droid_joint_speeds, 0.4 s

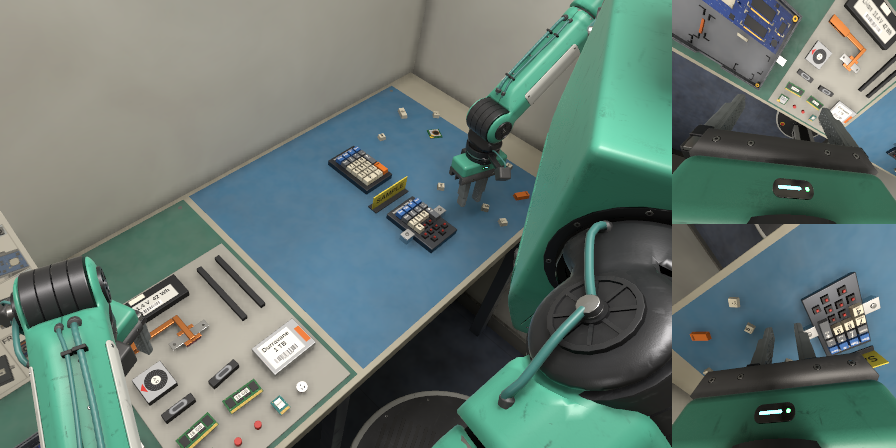R joints -17 82 -45 123 45 -48 -86, 213 -419 77, -6 6 -100, 67 74 0, 30. L joints 46 50 -52 103 64 -97 42, 560 309 257, 0 0 -100, 0 -100 0, 110. Torso joints 871. Base. Camera 214 486 943, 21 -62 -76, -92 -39 6

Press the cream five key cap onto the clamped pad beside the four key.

[-0.12, 0.18, -0.25, -0.16, -0.23, 0.35, -1.51, 0.73, 0.00, 0.00, 0.00, 0.00, 0.00, 0.00, 0.00, 0.00, 0.000, 0.000, 0.000, 0.000]
